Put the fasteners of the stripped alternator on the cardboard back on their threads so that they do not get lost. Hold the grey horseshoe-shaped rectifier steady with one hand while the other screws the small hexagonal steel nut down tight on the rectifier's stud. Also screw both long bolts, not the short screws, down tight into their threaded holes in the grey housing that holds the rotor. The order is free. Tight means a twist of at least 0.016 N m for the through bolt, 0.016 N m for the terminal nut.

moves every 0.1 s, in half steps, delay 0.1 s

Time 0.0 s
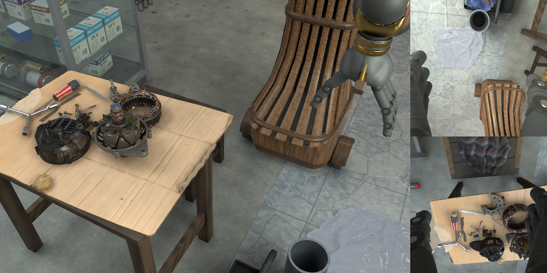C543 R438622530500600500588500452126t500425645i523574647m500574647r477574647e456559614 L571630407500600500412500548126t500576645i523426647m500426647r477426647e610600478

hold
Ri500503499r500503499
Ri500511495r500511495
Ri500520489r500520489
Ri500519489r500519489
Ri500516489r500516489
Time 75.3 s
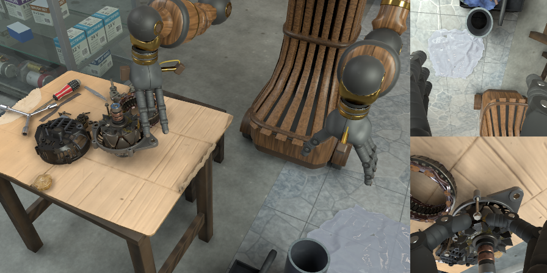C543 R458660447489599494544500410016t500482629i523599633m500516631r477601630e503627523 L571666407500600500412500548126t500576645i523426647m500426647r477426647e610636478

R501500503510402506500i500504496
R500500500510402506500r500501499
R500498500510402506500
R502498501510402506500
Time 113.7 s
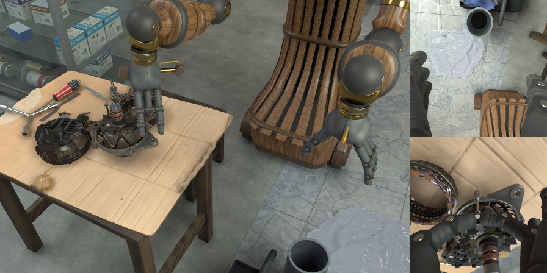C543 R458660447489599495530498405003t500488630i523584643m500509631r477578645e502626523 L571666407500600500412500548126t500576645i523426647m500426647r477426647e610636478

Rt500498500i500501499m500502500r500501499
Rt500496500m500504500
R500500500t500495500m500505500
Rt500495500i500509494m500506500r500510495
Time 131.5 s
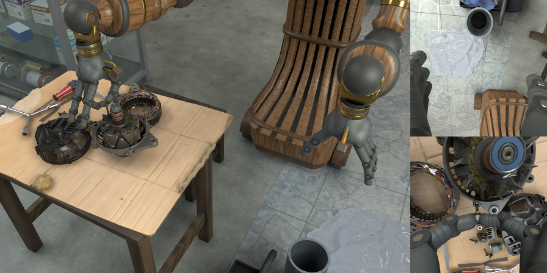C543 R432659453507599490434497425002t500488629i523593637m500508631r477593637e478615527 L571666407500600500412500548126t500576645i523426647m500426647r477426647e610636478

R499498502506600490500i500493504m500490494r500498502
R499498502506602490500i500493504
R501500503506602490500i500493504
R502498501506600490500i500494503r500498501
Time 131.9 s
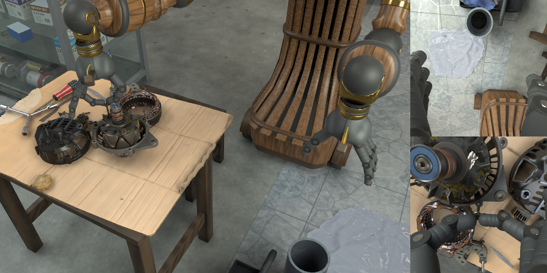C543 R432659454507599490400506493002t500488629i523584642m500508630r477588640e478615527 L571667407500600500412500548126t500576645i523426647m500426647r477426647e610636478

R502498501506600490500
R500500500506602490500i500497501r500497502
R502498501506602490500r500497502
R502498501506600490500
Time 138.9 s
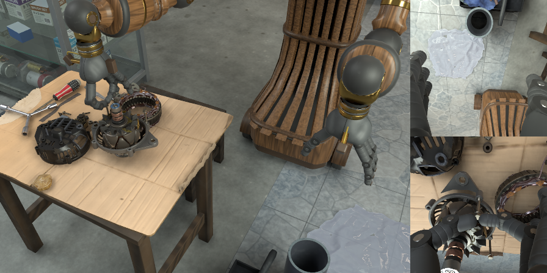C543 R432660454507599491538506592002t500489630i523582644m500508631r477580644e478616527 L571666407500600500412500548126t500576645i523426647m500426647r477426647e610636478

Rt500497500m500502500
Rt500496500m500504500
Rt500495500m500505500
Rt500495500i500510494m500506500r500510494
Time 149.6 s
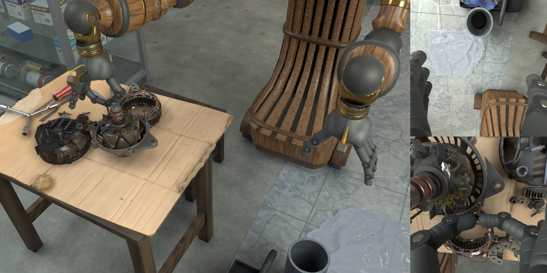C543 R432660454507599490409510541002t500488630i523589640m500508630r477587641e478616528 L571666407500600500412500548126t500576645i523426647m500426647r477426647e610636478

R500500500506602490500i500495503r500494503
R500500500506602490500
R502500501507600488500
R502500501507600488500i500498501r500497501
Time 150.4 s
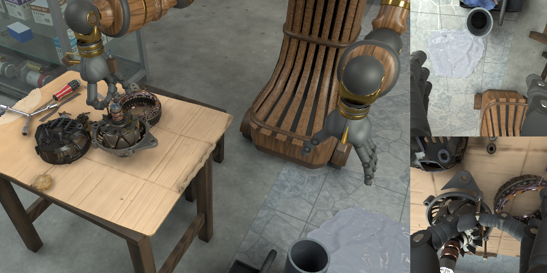C543 R432660454507599490535507593002t500488629i523583643m500508631r477578645e478616528 L571666407500600500412500548126t500576645i523426647m500426647r477426647e610636478

Rt500502499i500499500m500497499
Rt500499500i500501499m500501500
Rt500497500m500502500
Rt500496500m500504500
Rt500494500i500503499m500506500r500503499
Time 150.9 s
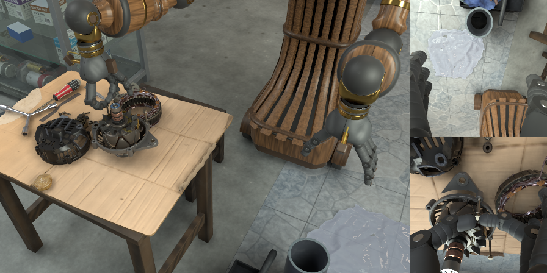C543 R432660454507599490539507592003t500488629i523582643m500508631r477578645e479616528 L571666407500600500412500548126t500576645i523426647m500426647r477426647e610636478

R500498500i500510494m500506500r500513493
Ri500513491r500514492
Ri500512492r500514492
Ri500510492r500512492
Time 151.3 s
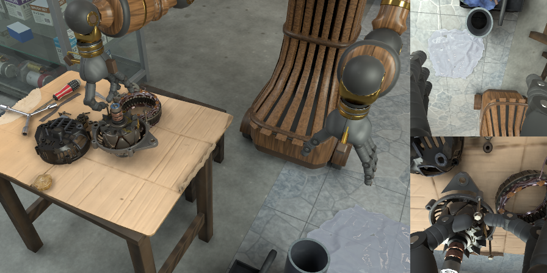C543 R432660454507599490539507592014t500482629i523591638m500515631r477588640e479616528 L571666407500600500412500548126t500576645i523426647m500426647r477426647e610636478

R500500500500492500500i500507495r500509493
R500500500497456505500i500503497r500506495
R500498500495418509500
R499498502494402510500t500501500i500502498r500503497
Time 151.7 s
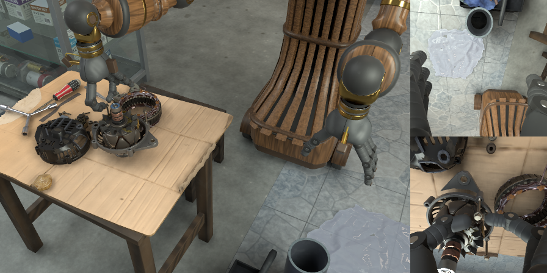C543 R432660454507599490524508597016t500482629i523600631m500515631r477599632e479616528 L571666407500600500412500548126t500576645i523426647m500426647r477426647e610636478

R500498500492400509500
R500500500492400509500
R498498499493400512500r500503497
R498498499493400512500
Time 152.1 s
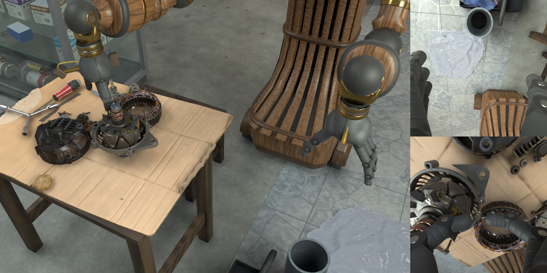C543 R432660454507599490450512586015t500482629i523602629m500516631r477600632e478616528 L571666407500600500412500548126t500576645i523426647m500426647r477426647e610636478

R500500500492398509500
R500500500492398509500
R498498499493400512500
R500498500493400512500
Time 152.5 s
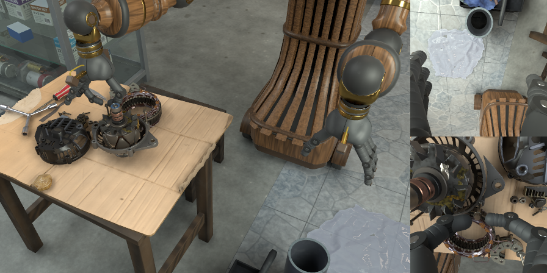C543 R432660454507599490404510525015t500483629i523602629m500516631r477600632e478616528 L571666407500600500412500548126t500576645i523426647m500426647r477426647e610636478

R501498498494400510500
R500498500494400510500
R500498500492398509500
R502500501494398510500
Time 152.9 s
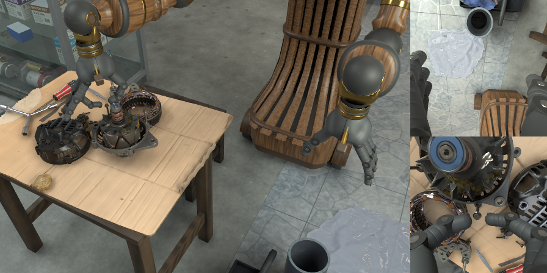C543 R432660454507599490413501450015t500483629i523602629m500516631r477600632e478615527 L571666407500600500412500548126t500576645i523426647m500426647r477426647e610636478

R501498498494406510500
R501498498496442507500
hold
R502500501500498500500
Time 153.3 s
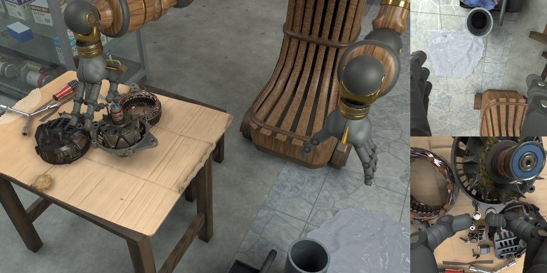C543 R432660453507599490461493408015t500483629i523602629m500516631r477600632e478615527 L571667407500600500412500548126t500576645i523426647m500426647r477426647e610636478

hold
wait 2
R500500500t500504500m500496500r500503497
Rt500505500m500495500
Rt500505500m500495500
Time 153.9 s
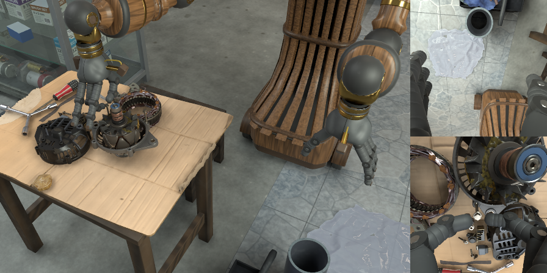C543 R432660453507599490462493408012t500484629i523602629m500514631r477600632e479616527 L571666407500600500412500548126t500576645i523426647m500426647r477426647e610636478

Rt500504500m500495500r500503497
Rt500504500m500495500
Rt500504500m500495500
Rt500500499m500499499
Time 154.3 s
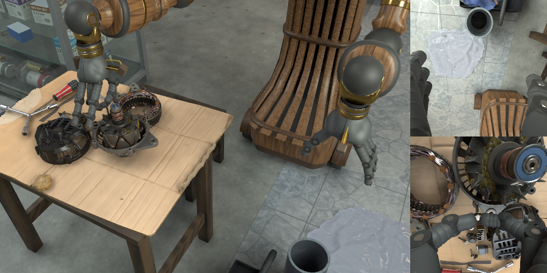C543 R432660453507599490462493408002t500488630i523602629m500509631r477599632e479616527 L571666407500600500412500548126t500576645i523426647m500426647r477426647e610636478

R500500500501500498500t500502497i500498502m500495496r500502498
R500502500501506498500i500495505r500500499
R499500502503542495500t500504498i500494505m500494497r500499501
R499500502505582491500t500504498m500493497r500499501
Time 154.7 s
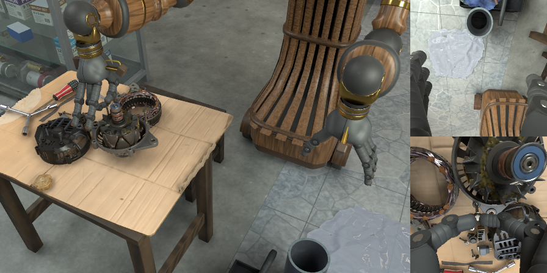C543 R432660453507599490456494411002t500488629i523600632m500508630r477597634e478615527 L571667407500600500412500548126t500576645i523426647m500426647r477426647e610636478

R499500502506598490500t500505497i500497503m500492496r500498501
R499500502508600491500i500499501r500497502
R499500502508602491500t500506496i500499501m500491495r500496503
R501500503506602490500i500497502m500490495r500493504
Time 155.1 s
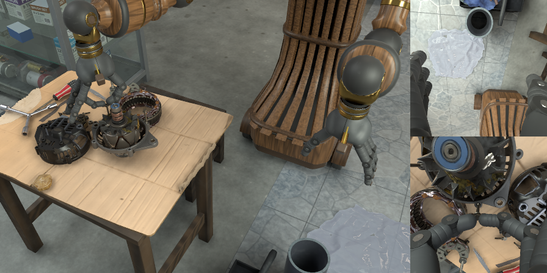C543 R432660454507599490407503464002t500488629i523594637m500508630r477594636e478615527 L571666407500600500412500548126t500576645i523426647m500426647r477426647e610636478

R501500503506600490500
R499500502507600488500t500507496i500497502r500494503
R500500500509602489500i500496502r500493504
R502500501508602491500i500496503r500493504
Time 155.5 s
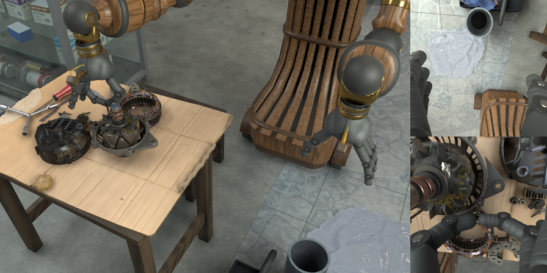C543 R432660454508599490409511541002t500488630i523590639m500507630r477586641e478615528 L571666407500600500412500548126t500576645i523426647m500426647r477426647e610636478

R502500501506600490500i500496503r500493504
R502500501506600490500
R502500501509600489500t500507495i500501499
R503500499509600489500
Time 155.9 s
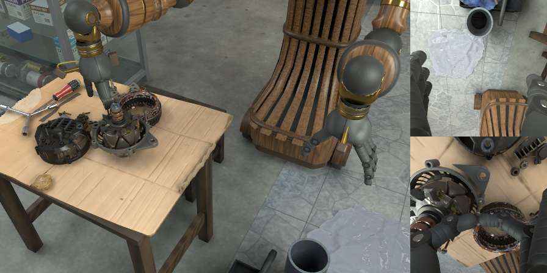C543 R432660454507599490465512593002t500488630i523586642m500507631r477579645e478616528 L571666407500600500412500548126t500576645i523426647m500426647r477426647e610636478

R501500498508602491500
R501500498505594491500
R500500500503558495500
Rt500505497i500504498m500492496
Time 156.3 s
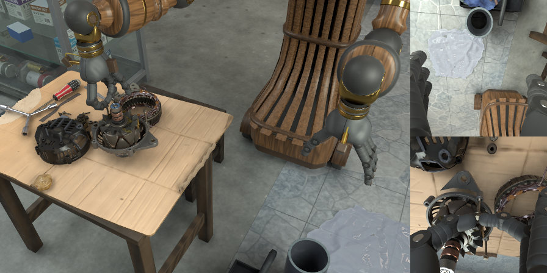C543 R432660454507599490535507593002t500488629i523584643m500508631r477578645e478616528 L571666407500600500412500548126t500576645i523426647m500426647r477426647e610636478

R502500501501502498500t500502499i500501499m500497499
Rt500499500i500499500m500501500
R500500500t500498500i500499501m500502500
Rt500496500m500504500
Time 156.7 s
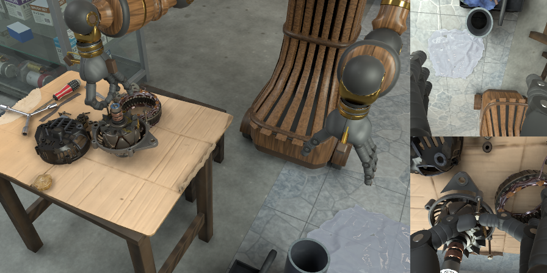C543 R432660454508599490538506592002t500488629i523584643m500508631r477578645e478616528 L571666407500600500412500548126t500576645i523426647m500426647r477426647e610636478

Rt500495500m500505500
Rt500495500i500508494m500507500r500512493
R500498500i500513491r500517490
Rt500499500i500510493m500503500r500518488
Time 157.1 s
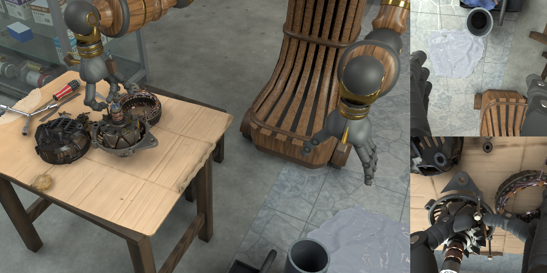C543 R432660454508599490538506592013t500483630i523588640m500514631r477584642e478616528 L571666407500600500412500548126t500576645i523426647m500426647r477426647e610636478

Ri500510492r500513491
R500498500499494502500i500507494r500508493
R500498500497458505500r500505496
R500500500495418509500
